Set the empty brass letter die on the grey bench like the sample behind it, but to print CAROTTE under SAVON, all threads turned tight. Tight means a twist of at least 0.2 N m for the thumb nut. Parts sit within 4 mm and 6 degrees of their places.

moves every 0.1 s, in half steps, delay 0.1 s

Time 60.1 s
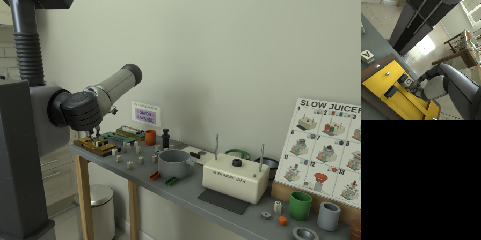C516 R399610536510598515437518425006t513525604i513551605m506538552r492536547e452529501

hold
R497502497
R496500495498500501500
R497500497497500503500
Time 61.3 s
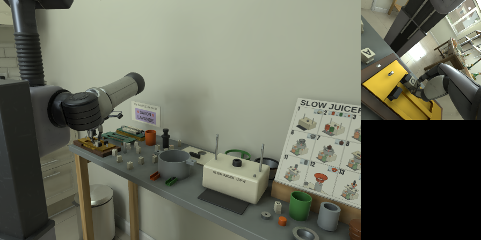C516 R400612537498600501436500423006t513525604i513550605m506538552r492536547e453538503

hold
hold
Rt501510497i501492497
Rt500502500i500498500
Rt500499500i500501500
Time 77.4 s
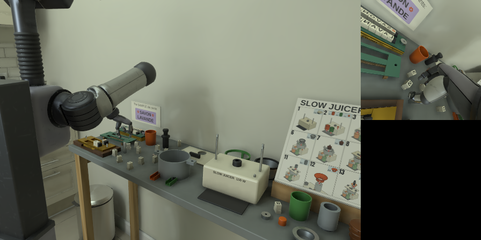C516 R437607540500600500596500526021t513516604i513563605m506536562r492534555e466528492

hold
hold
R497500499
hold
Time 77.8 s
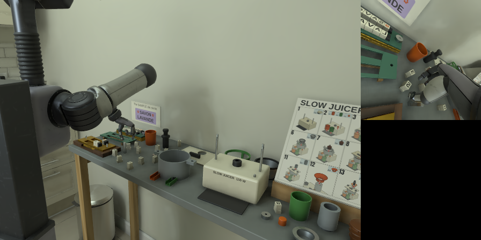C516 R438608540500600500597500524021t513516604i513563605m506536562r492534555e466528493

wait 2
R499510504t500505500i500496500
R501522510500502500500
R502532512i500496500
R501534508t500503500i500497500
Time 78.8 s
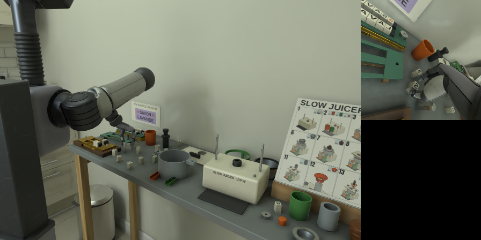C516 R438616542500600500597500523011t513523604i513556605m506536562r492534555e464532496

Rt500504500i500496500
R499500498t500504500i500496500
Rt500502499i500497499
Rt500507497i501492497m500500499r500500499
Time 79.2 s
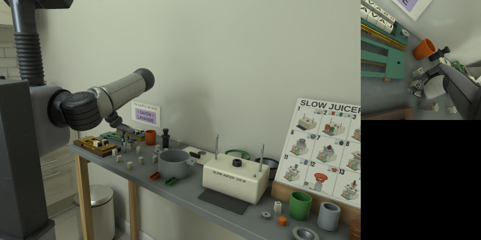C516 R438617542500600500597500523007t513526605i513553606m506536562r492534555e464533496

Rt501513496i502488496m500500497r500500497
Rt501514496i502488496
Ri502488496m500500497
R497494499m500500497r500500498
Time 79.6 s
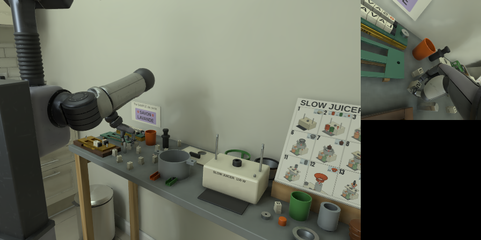C516 R438617542500600500597500523005t513527604i513552605m506536559r492534553e464533496

R498478501i502487496r500500498e508494493
R492460501501496502500m500500497r500500498
R467444503499482504500
R435438507499464509500m500500497r500501498
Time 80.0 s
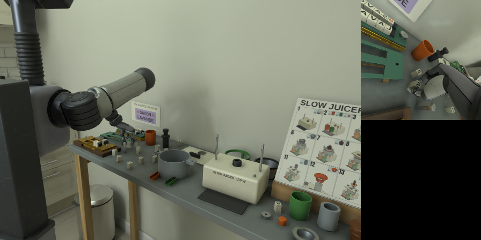C516 R438613542499600500597501524005t513527604i513552605m506536556r492534550e465530494

R401438512496446512500e483468499
R381444515492436515500e477476506
R371448518489430516500m500501499r500501498e470484512
R375456517489430516500e467490515
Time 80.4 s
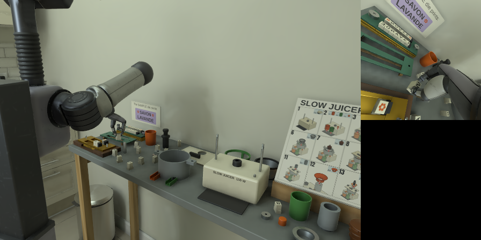C516 R420602544493600495584509554005t513527604i513552605m506537553r492535549e460525495

R405494513489444512500e473508520
R443536506494462508500e484528520
R478558503497480503500
R496552501499492503500
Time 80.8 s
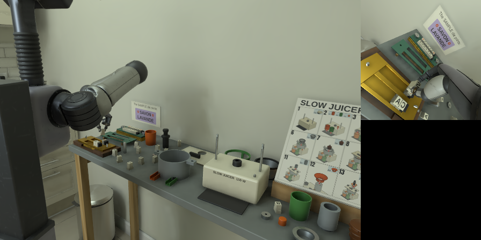C516 R405603546489598486562518577005t513527604i513552605m506537553r492535547e456528498

R502532499
R501514497
hold
hold
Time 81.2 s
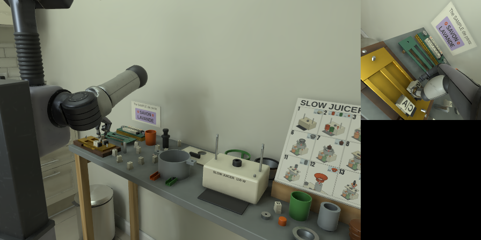C516 R405608546488598486560519578005t513527604i513552605m506537553r492535547e456530499

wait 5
R501500497
R503504495501502497500
R504506494
R504508494
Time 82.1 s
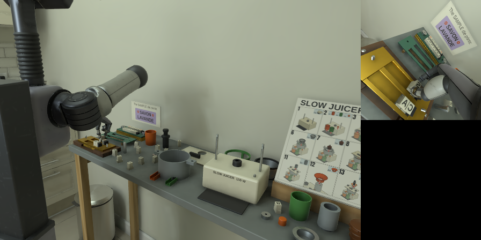C516 R406609545489598486561518577005t513527604i513552605m506537553r492535547e456530499

R503508497499500498500
R501506497
R501504502
R501500502
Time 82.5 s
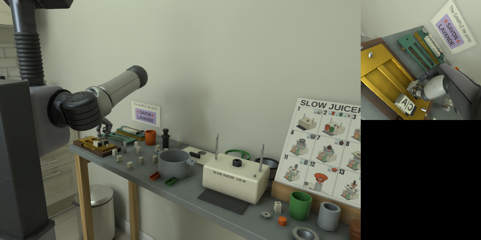C516 R406610545490598486561517577005t513527604i513552605m506537553r492535547e456531499

R501500502503500497500
R499500498508500493500
R496500495515500489500
R496502493520500485500
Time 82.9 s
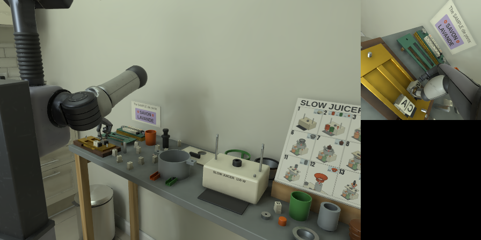C516 R407611545492599489561514578006t513526604i513552605m506537553r492535547e455530500

R494504494520500485500
R494506494515500487500
R496510495508500493500
R499508496
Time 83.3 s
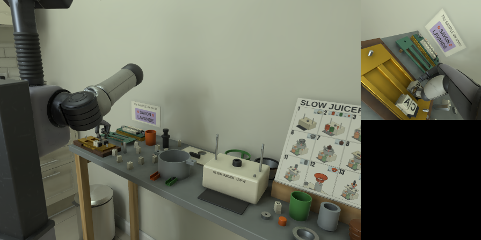C516 R406611544501600499562500578006t513526604i513552605m506537553r492535547e451529501

hold
hold
R497500499
hold
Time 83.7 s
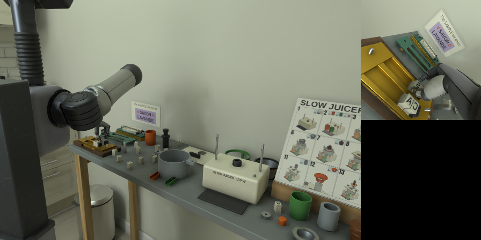C516 R406612544501600500562499578006t513526604i513552605m506537553r492535547e451529501

hold
Rt501507498i501493498
Rt500501500i500499500
Rt500499500i500501500
Rt500497500i500502500
Rt500497500i500503500
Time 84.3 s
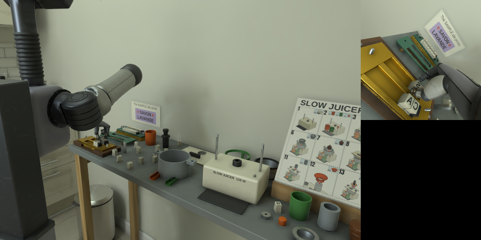C516 R406612544501600500562499578009t513524604i513554605m506537553r492535547e451529501

hold
Rm500499502r500499502
Rt500499500i500501500m500500505r500499504
R500488500t500493500i500507500m499500505r500498505
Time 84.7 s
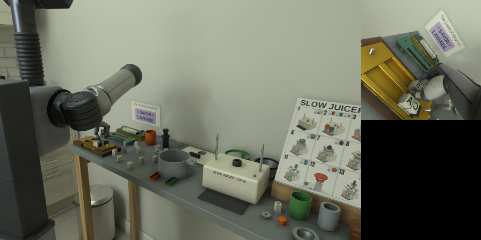C516 R406612544501600500562499578011t513522604i513556605m506537555r492535549e451529501

R504468499m499500505r500499505e511486490
R525452494500496500500m500500504r500500504e535472473
R568450482500490500500m500499503e573468448
R609460472500482500500m500500503r500500502e606466420
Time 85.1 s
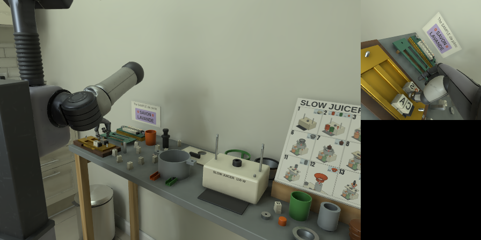C516 R410606543501600500560499580021t512516604i513563605m505537561r492534554e457525497

R637478467500478500500e624482399
R648490463500474500500
R650498462500474500500
R650498462500474500500
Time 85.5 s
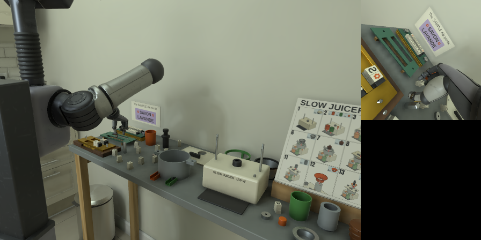C516 R436603537501600500548499588022t512516604i513563605m505537562r492534555e479523477

R650500462500476500500
R650500462500476500500e573548340
R650504462500474500500e555560342
R646506464500474500500e535566360
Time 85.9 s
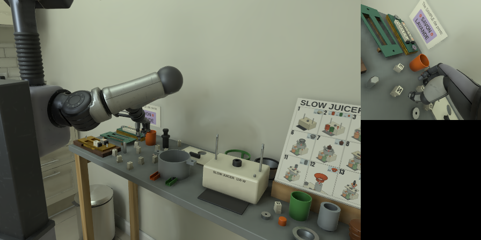C516 R463604531500600500534500594022t512516604i513563605m505537562r492534556e493530450

R638508466500476500500e519570382
R613514473499480498500e509562415
R576522483499486498500
R541524490
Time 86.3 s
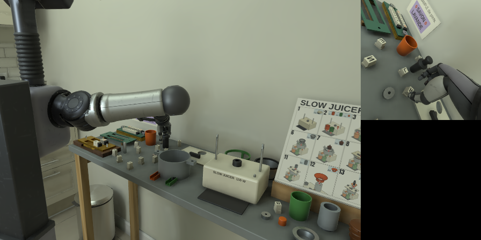C516 R484606526499600501521500598022t512516604i513563605m505537562r492534556e495541433

R516516497
hold
hold
hold
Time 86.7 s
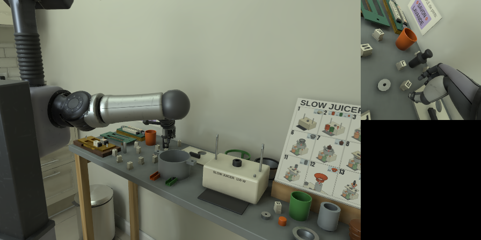C516 R486608525500600500521500598022t512516604i513563605m505537562r492534556e495542432

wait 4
R493510504t500503500i500497500
R490522508t500504499i500495499
R489532510t500503500i500497500
R492534507t500504499i500496499
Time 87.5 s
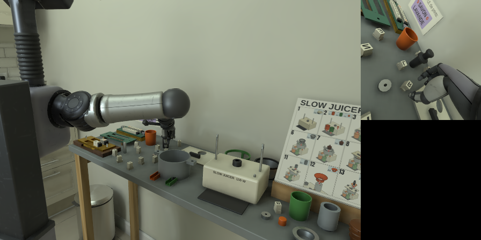C516 R486611526500600500521500598017t513518604i513560605m505537562r492534556e495540435

R495530504t500502500i500498500
R496526501t500503500i500496500
R498516501
Rt500503500i500496500
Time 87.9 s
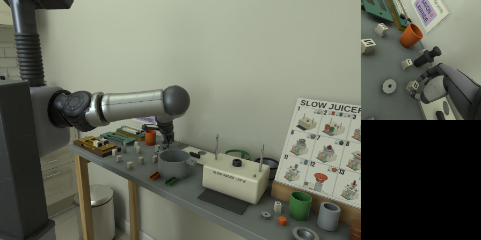C516 R485616527500600500521500598013t513521604i513557605m505537562r492534556e495540438

Rt500503500i500496500
Rt500503500i500496500
Rt500503500i500496500
Rt500499500i500499500
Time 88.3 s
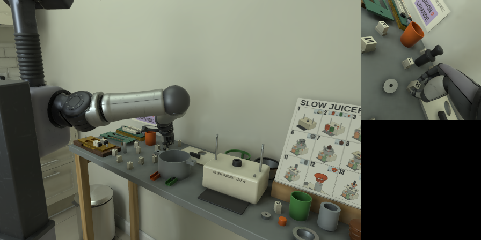C516 R485617527500600500521500598008t513524604i513553605m505537562r492534556e495540438

Rt500504499i501495498m500500499r500500499
Rt501510497i502490496m500500497r500500498
Rt501514496i502488496r500500497
R498496501m500500497
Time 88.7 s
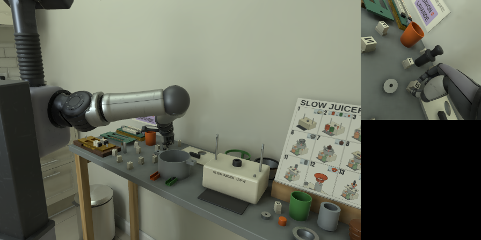C516 R485617527500600500521500598006t513525604i514551604m505537560r492534554e495540438

R498476501m500500497r500500498
R492454501500494500500r500500498
R463442504498472501500i502488496m500500497r500500498
R433446508496446499500
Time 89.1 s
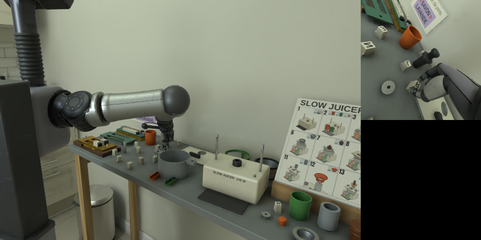C516 R483611527500600500516500599006t513525604i514551605m505537557r492534551e495539436

R406452515494426500500m500500498r500500498
R394458519493416498500t502512496m500500498r500500498e493462547
R390464518495410497500
R387468517495408497500
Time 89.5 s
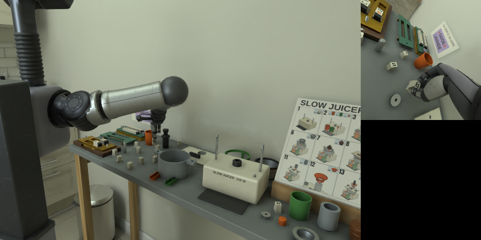C516 R466603530502600496468504595006t513526604i514551605m505537554r492534549e494532443

R387476515496408499500i501488496m500501498r500501499
R386484517495410497500
R385494515495410497500
R385498515497410497500
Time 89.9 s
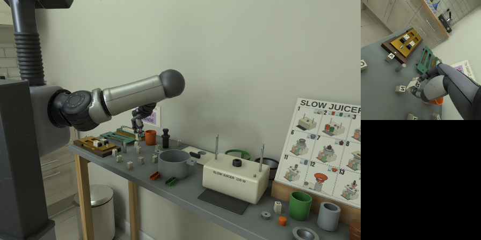C516 R447600532507600495423508563006t513526604i513551605m505538553r492535548e490529458

R387498515497410497500r500501499e464512601
R387498515499408496500e455516604
R389500514499410496500
R389502514500410494500
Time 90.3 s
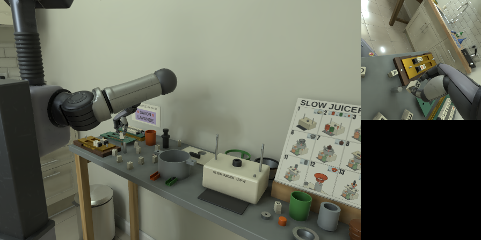C516 R427600535511599498401511513006t513526604i513551605m505538552r492535547e483531476

R388504512500410494500
R386506513503410495500
R386508513503410495500
R391510514505412496500
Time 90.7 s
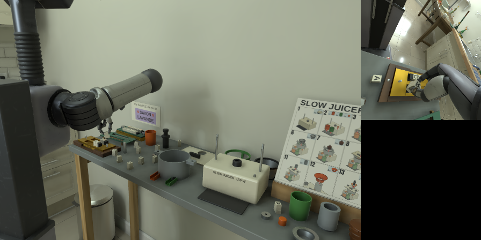C516 R408601538514599506410515459006t513526604i513551605m505538552r492535547e467533494

R404516509505418496500e400530567
R422522507503428497500
R461532503503454497500
R496534499502478499500
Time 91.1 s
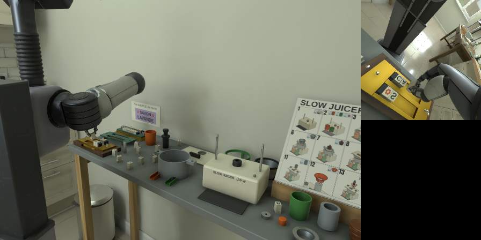C516 R393605540511598513437517425006t513526604i513551605m505538552r492535547e451538503

R511526496
R511514496
hold
hold
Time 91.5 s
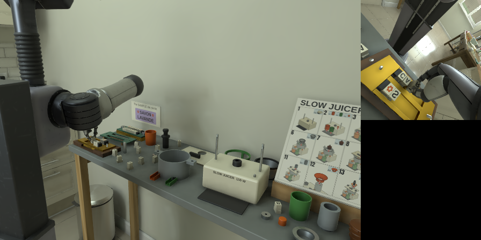C516 R395608539511598514439518423006t513526604i513551605m505538552r492535547e452540503

R497498499
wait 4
R499500498
R503504497500498500500
R507506496500496500500
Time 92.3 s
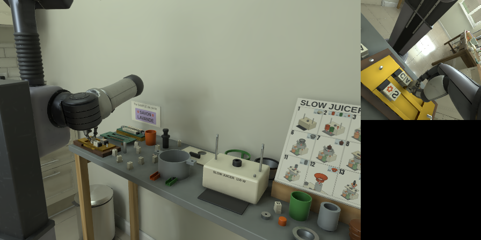C516 R395609539511598514439518423006t513526604i513551605m505538552r492535547e452540503

R507508496
R503508497
R499506496
R496502495
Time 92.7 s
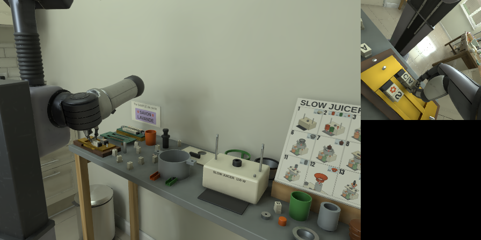C516 R396610539510598514440518422006t513526604i513551605m505538552r492535547e452541503

R494500496498500501500
R497498497495500504500
R500500500488500508500
R503502503482500515500
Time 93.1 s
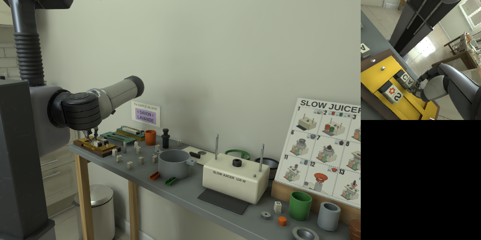C516 R396610538508599511439514422006t513526604i513551605m505538552r492535547e452542503

R504504505480500515500
R504504505482500515500
R503506503489500510500
R503508501
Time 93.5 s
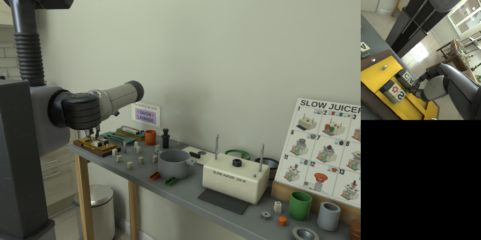C516 R397611539500600500439500421006t513526604i513551605m505538552r492535547e452547504

R501506502
hold
hold
hold
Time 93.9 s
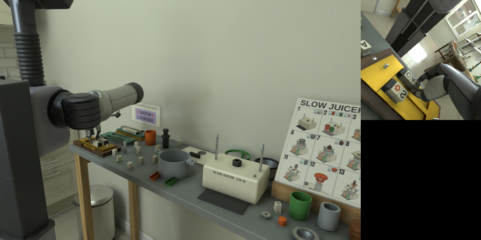C516 R397612539499600500439499421006t513526604i513551605m505538552r492535547e452547504

Rt501506499i501493498
Rt500501500i500499500
Rt500499500i500501500
Rt500498500i500503500
hold
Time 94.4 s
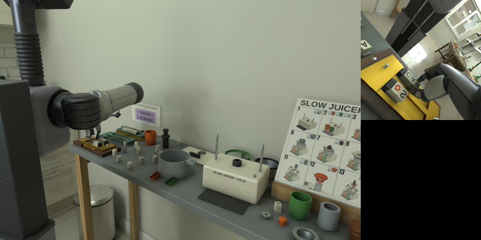C516 R397612539499600500439499421009t513524604i513553605m505538552r492535547e452547504

hold
Ri500502500m500499502r500499502
Ri500502500m500500505r500499504
R499490498t499493500i499508500m500500505r500498505
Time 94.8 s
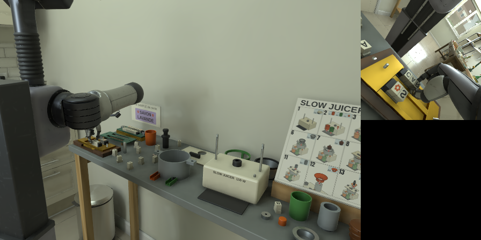C516 R397612539499600500439499421011t513523604i513556605m505537555r492535549e452547504

R499472498m500500505r500499505
R514460485m500501503r500500504
R539460459i500502500m500499504
R568468433499498498500r500500502e585474452
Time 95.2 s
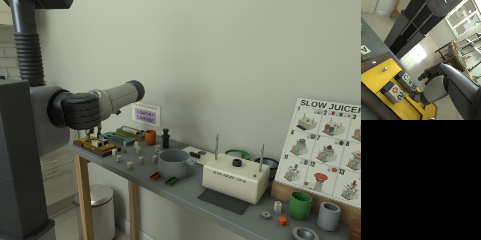C516 R399607537499600500439499421021t512516604i512563605m505538560r492534554e456544502

R588476416
R598482408m500500501
R601488405500498500500
R600492403500496500500
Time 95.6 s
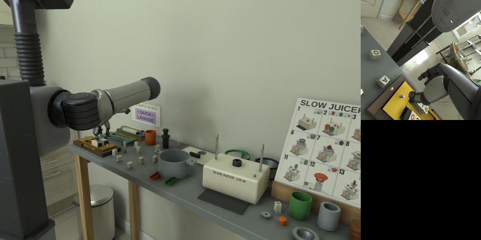C516 R416604522500600500440500420021t512516604i513563605m505537562r492534555e474539489

R600498401
R600500401497496499500e575502390
R602504402e568512382
R598506408e559520379
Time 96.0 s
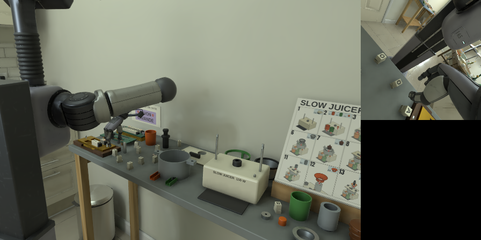C516 R434603505499600500441500419021t512516604i513563605m505537562r492534555e488539470

R590510415499498498500
R570514432
R544522456
R522524478
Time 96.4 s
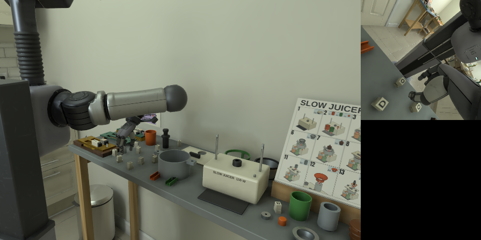C516 R448606492500600501442500419021t512516604i513563605m505537562r492534555e494542453

hold
hold
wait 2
R498500501500498500500
hold
